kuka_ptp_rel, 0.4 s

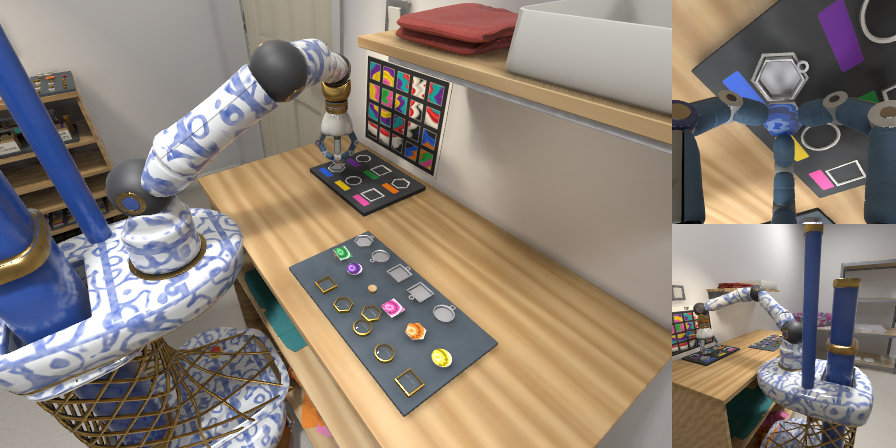R joints -152 -54 -115 88 -51 72 107, 565 97 52, 0 -1 -100, 46 -89 1, 26, tips 0 -22 132, 18 10 132, -17 10 132. Torso joints 437. Base. Camera 65 -678 556, 42 66 -63, 84 -55 -2

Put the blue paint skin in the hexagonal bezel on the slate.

PTP_REL {A1 -3.02, A2 -1.85, A3 -0.61, A4 -3.09, A5 -0.59, A6 1.12, A7 -1.34}
GRIP(11.2)
